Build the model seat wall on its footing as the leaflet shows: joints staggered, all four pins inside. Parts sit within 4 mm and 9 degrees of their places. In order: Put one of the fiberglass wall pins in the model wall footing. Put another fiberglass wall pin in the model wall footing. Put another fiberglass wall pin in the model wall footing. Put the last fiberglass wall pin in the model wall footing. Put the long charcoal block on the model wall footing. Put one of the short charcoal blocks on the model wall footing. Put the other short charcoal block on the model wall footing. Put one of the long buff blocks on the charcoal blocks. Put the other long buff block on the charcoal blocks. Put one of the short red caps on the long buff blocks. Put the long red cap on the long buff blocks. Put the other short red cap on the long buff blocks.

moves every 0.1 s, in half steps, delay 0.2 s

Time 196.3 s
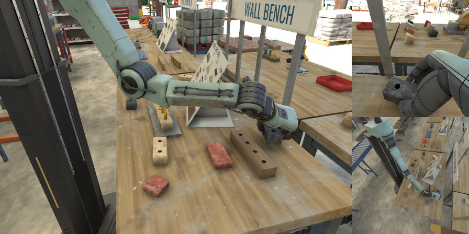C531 R579612418502584554600500496043t520524648i527586650m505586650r484586645e467565416

R468456582502478501500
R468456578502480501500
R472460568502482501500
R479470551502486501500
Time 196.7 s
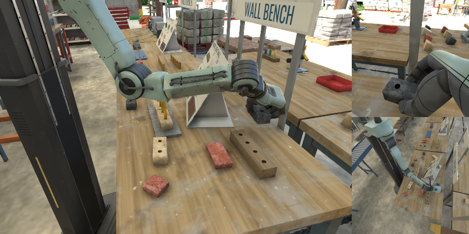C531 R572602435495584553599500510043t520524648i527586650m505586650r484586645e464568422

R486478534503492499500
R493488517
R499494504500498500500
hold
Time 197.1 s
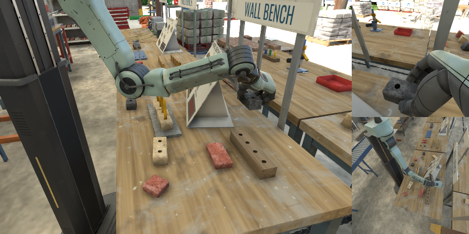C531 R567595447489584553598500520043t520524649i527586650m505586650r484586645e462569425

hold
hold
B499500495
B497500487
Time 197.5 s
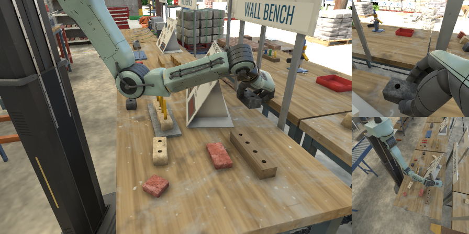C531 R567595448489584553598500521043t520524648i527586650m505586650r484586645e463569426

B494500478
R498496496 B492500469
B490500461
B489500454
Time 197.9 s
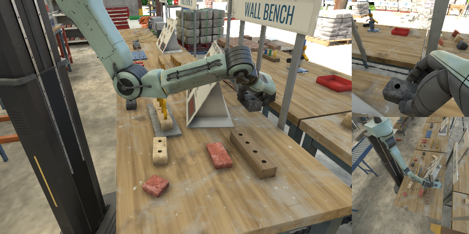C531 R565595440491584553599500516043t520524649i527586650m505586650r484586645e461569424

R498496499 B487501448
B486501443
R497498498 B484501440
B484501437
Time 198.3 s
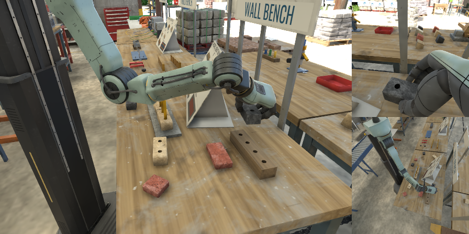C531 R559595416499584554600500502043t520524648i527586650m505586650r484586645e454569416

R498496499 B484501435
B484501435
B483501438
B484501440
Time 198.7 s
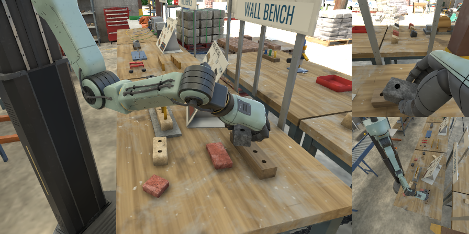C531 R544595387510584553598500482043t520524648i527586650m505586650r484586645e441569408

B486501443
B487501448
R502498501 B488501455
B490501462
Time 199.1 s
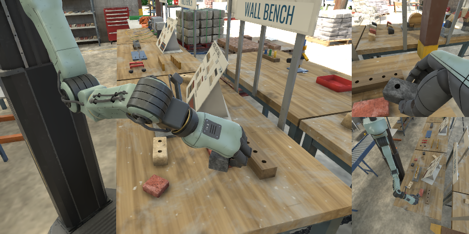C531 R526595363519584551593500465043t520524648i527586650m505586650r484586645e428569402

B493500470
B495500478
R502498501 B496500486
B497500495
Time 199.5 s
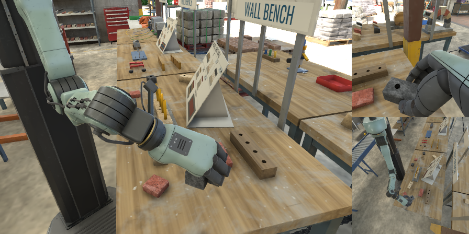C531 R513595351525584548589500455043t520524648i527586650m505586650r484586645e419569400

R501498503 B492500503
B480500511
R498496503 B466500518
B456499523
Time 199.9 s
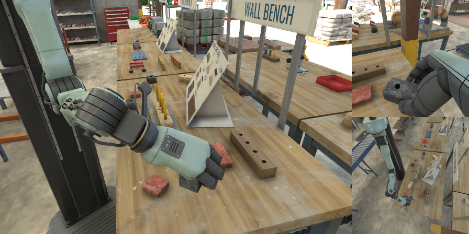C531 R511596351525584548589500454043t520524648i527586650m505586650r484586645e417569401

R494490508 B450499526
B448499525
B451499523
B458499521
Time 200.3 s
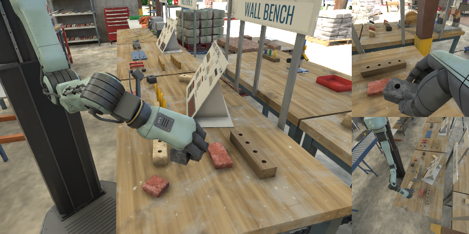C531 R503595376522584549592500460043t520524648i527586650m505586650r484586645e408569416

B468499516
R501498496 B480500509
R502500494
hold
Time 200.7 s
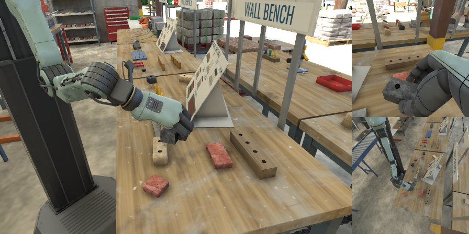C531 R495595396519584550594500465043t520524649i527586650m505586650r484586645e397569432

hold
hold
hold
R492486519500496500500t501519496i499488497m500494498r500498500
